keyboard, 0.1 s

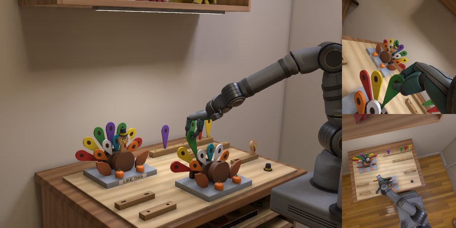R 82 398 1327, -15 98 12, -81 -19 55, 0, tips 15 38 103, 19 52 107, 3 48 106. Base. Camera 1464, 0 23 97, 100 -2 0

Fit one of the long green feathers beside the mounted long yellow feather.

> d1 f2
